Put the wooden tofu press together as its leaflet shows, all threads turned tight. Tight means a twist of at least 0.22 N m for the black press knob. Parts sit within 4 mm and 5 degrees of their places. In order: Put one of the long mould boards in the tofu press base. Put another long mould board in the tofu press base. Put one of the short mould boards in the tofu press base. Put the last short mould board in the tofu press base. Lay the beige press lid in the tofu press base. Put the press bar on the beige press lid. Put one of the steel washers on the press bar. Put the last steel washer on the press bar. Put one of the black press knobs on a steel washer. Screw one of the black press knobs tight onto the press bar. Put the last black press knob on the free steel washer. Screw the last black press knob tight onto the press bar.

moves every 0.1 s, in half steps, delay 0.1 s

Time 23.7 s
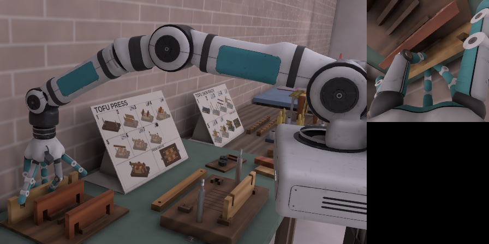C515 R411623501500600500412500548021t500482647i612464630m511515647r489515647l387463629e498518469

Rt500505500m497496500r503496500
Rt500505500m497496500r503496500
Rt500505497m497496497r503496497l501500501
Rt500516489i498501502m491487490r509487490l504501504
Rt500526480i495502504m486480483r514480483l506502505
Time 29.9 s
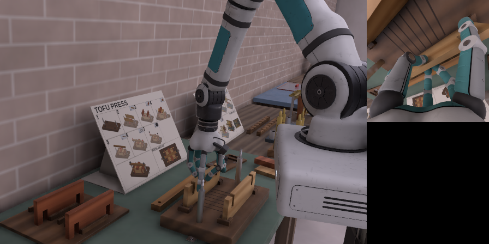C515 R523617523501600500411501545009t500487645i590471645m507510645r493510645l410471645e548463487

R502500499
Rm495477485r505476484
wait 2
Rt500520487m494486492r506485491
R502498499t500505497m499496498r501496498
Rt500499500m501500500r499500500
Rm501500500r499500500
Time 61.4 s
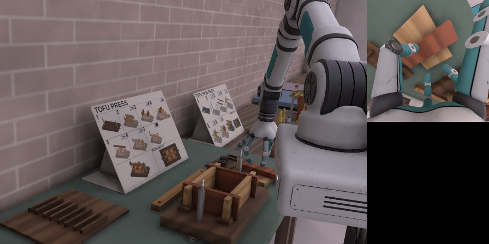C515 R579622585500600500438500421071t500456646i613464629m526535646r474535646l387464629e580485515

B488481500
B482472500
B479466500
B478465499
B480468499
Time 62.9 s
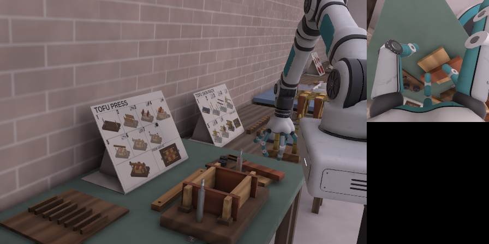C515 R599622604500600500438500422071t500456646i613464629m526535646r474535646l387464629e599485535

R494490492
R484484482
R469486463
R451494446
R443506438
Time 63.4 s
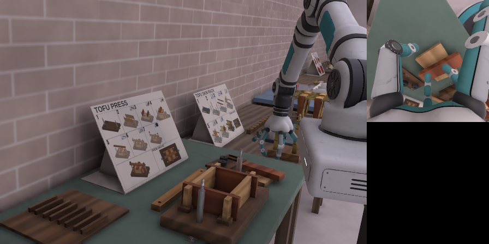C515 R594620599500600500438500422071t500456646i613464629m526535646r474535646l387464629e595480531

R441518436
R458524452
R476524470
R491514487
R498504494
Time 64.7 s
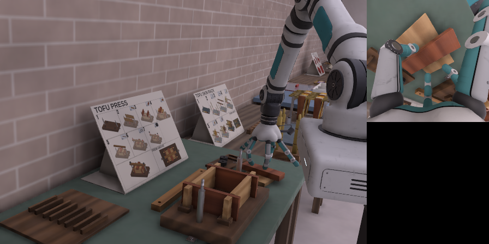C515 R582625587500600500438500422071t500456646i613464629m526536646r474535646l387464629e590479530

hold
R500508497
R500520497
R499528498
R499530498502502499500t500501500m499499500r501499500
R500526497t500505500m497496500r503496500
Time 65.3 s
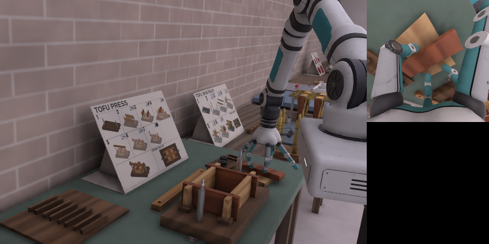C515 R582630587500600500438500422071t500456646i613464629m526536646r474535646l387464629e589482532

R502516499t500508500m495493500r505493500
R502506499t500511500m494492500r506491500
Rt500511500m493491500r507491500
Rt500505500m497496500r503496500
Rt500507497i499500501m497495498r504495497l502500502
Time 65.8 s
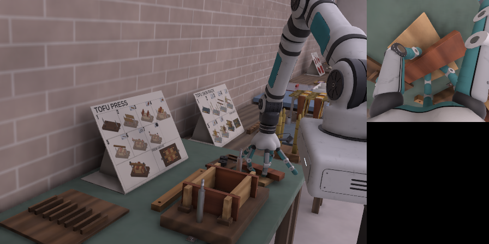C515 R582633587501600500437500422051t500467647i613464629m520528647r480528647l387464629e589484533

Rt500518490i496501503m491487492r509486492l505501504
Rt500529482i493502506m486479486r515478486l506502505
R499498498r513479487l506502505
Rt500529484i494502505m488478489r512477488l506502505
Ri494502505m490477489r510476488l506502505
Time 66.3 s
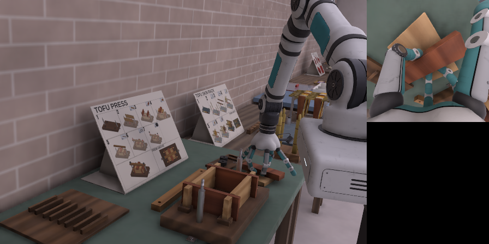C515 R582634587501600500437500422045t500469645i607465635m515527644r484527645l393465634e589484533

Ri494502505m491477489l506502504
R502494499i494502504m491476489r509476489l506502504
R502482499t500529484i497501502m492476489l506502504
R500466497r508476489l507502504
R498440494t500529483i497501502r508475488
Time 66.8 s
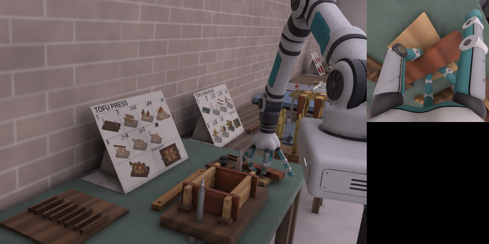C515 R582631587501600500437501422045t500469645i599468640m516526645r484526645l402468641e589482532

R495414489500498500500
R488392479m493476488r507475488l504501502
R481380467500498500500
R472382451498496501500
R463392438498494501500m494475488r506475488l503501501
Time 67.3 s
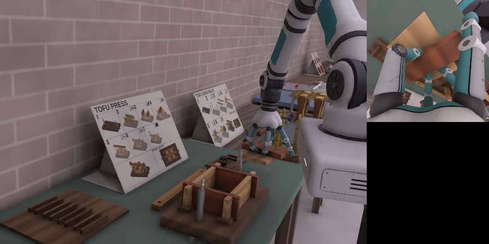C515 R580609583500600501438501421045t500469645i596469642m516526645r484526645l408470644e589466519

R452408424500494500500
R445422411499494498500m495475489
R438438401497492500500
R434454395498492501500m495475489r505475489
R431472392498492501500
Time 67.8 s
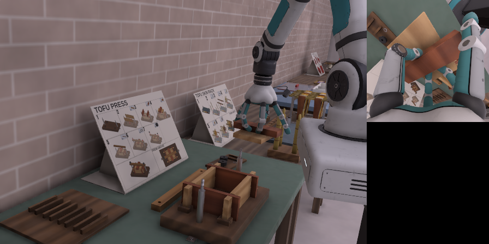C515 R564584559501600501444501417045t500468645i596469642m516525645r484526645l410471645e588448489

R432488389498490501500
R432506389498490501500m496476489r503475489
R431522392498492501500
R434542399498492501500
R442558406498492501500m497476489r502475489
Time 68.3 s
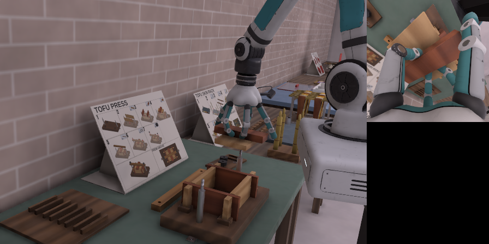C515 R546585530501600501451502413045t500468646i596469642m516525645r484525645l410471645e584445477

R454572427
R469578451498496501500
R486568473m498475489r501475489
R495548489
R500524497m499475490
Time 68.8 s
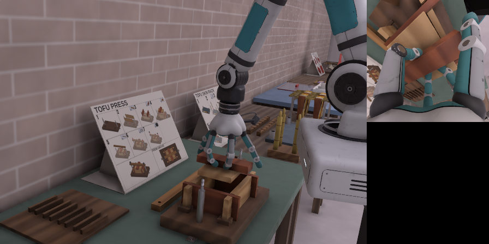C515 R536603515501600501455501411045t500468646i596469642m516525645r483525645l410470644e570451484

hold
hold
Rm500476490r500475490
hold
hold
R501500502m501475490r499475490
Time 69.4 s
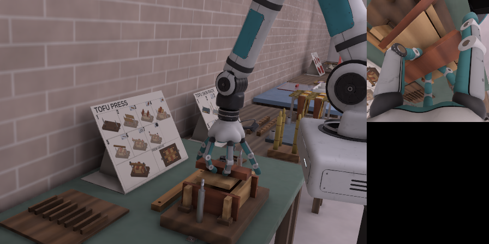C515 R536605515500600501455501411045t500468646i596469642m517525645r483525645l410471644e569451485

hold
hold
Rr498474490
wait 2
Rm502476490r497475490
R503500498499502498500
R503504498
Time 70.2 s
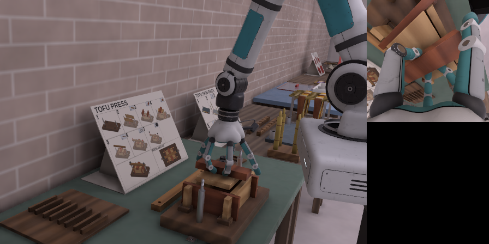C515 R536606515500600501454501411045t500467646i596469642m517524645r483524645l410471644e569451485

R503506498
R502506499t500531482m503476490r496475490
R502506499
R502508499m504475490r495475490
R503508500
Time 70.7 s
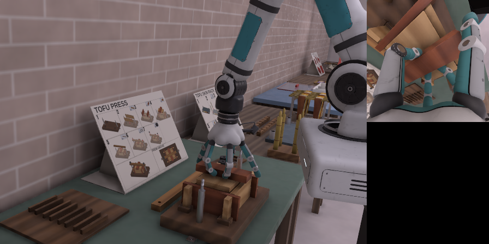C515 R537608515501600500454501411045t500467646i596469642m517524645r483524645l410471644e567452487

R501508502
R501508502
R502508499t500532482m505476491r495475490
R502506499
R502504499
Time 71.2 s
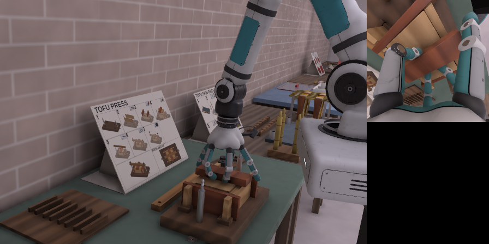C515 R537611515501600500454501411045t500467646i596469642m517524645r483524645l410471644e565454489

Rm506475491r494475491
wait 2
Rt500517492m499489496r501488496l501500500
Rt500501500m499500500r501500500l500499500
Rt500499500m501500500r499500500l500500501
Rm501500500r499500500l500500501
Rt500500499m502500500r498500500l501501500
Rt500500499m502500500r498500500
Rt500497500m504503500r496503500
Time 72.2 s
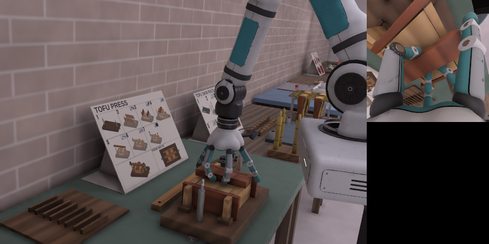C515 R536611515501600500454501411050t500464646i596469642m517526646r482526646l410470645e565454489

Rt500496500
Rt500497500
R503496500t500499500m501501500r499501500
R503484500t500502500
R502470499t500500501i517494487m500500501r500500501l477492485
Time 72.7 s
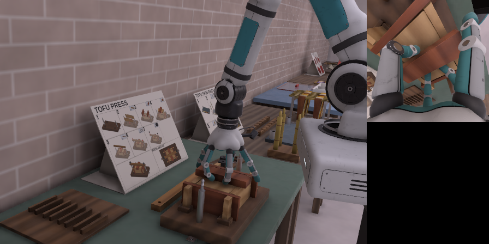C515 R537610515501600500454501411057t500461646i596469642m521529646r479529646l410471644e566454488

R500456500500504500500t500503501m500499501
R500450503500512500500t500499501m501501501r499501501
R497456507500526500500t500508498i504499496m496495498r504494498l496499496
R493464510500540500500t500501500i502499498m499500500r501499500l498500498
R488468514500556500500t500505499i501500500m498497499r502497499l499500499
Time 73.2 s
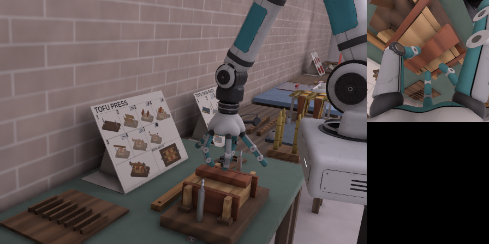C515 R536600516501600500442501419052t500465646i611464631m520527646r480527646l390464631e573449482

R487470517500566500500t500499501i502500499m501502501r499502501
R487472519501572502500m501501501
R487476517501574502500l496499496
R487480517500572500500
R486482518500572500500
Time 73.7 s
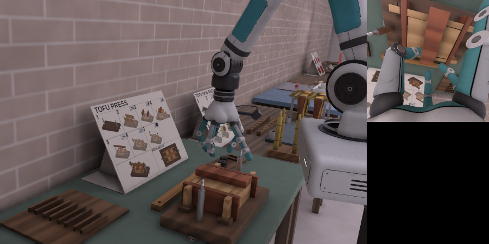C515 R532592520500600501404501471053t500465647i613464629m520528647r480528647l390464632e576447480

R486484518500574500500
R486486518500574500500
R486488518501572502500
R487490517501572502500
R487490517500572500500
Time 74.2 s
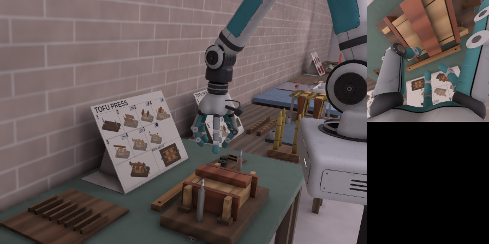C515 R528589525501600501408500538053t500465647i613464629m520528647r480528647l390465632e575448480

R486492518500572500500
R486494518500574500500
R487496517501574502500
R489496518501572502500
R489498518500572500500
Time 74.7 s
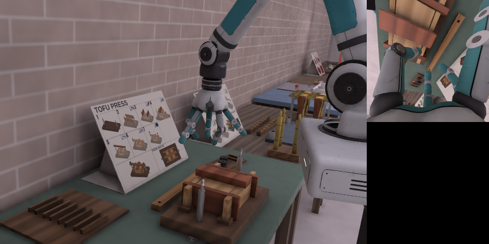C515 R524587530501600500454500589053t500465647i613464629m520528647r480528647l390465632e573449483

R486500518500574500500
R486502518501574502500
R487502517501572502500
R487504517501572502500
R487506517501574502500
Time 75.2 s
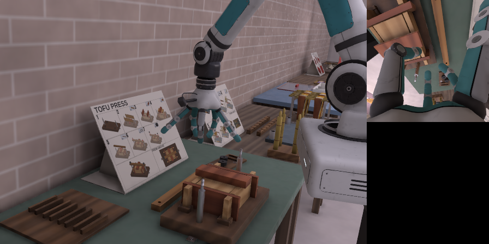C515 R520588535501600500521500598053t500465647i613464629m520528647r480528647l390465631e570451486

R487510517500574500500
R487512517500572500500
R487516517501572502500
R486518518501574502500
R487522517500574500500
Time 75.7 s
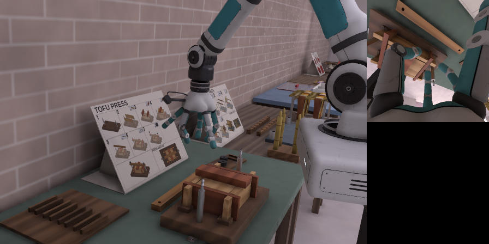C515 R515592540500600500579500561053t500465647i613464629m520528647r480528647l390465631e566455490

R487528517500572500500
R487534517501572502500
R487542517501572502500
R487552517501572502500
R488566514501566502500
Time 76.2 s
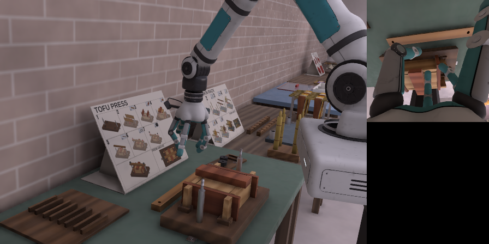C515 R511602545500600500600500496053t500465647i613464629m520528647r480528647l390465631e560461497

R489580513500558500500
R494590509500544500500
R497594507501530502500
R500576503501514502500
R502550499501504502500
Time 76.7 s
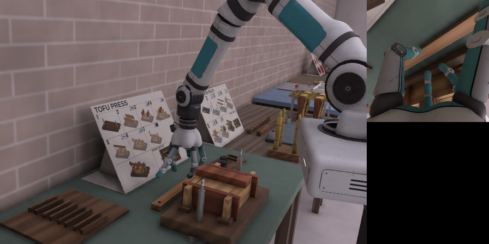C515 R509625547501600499589499455053t500465647i613464629m520528647r480528647l390465631e549476508

R502524499
hold
hold
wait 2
R500506497
R500516497
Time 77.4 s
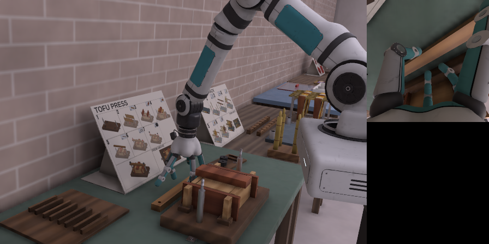C515 R509630548500600500589500455053t500465647i613464629m520528647r480528647l389465631e547481510

R500524497
R502526499t500502500m499498500r501498500l498499498
R502522499t500505500m497495500r503496500
R502514499t500508500m495493500r505493500
Rt500510500m494491500r506491500
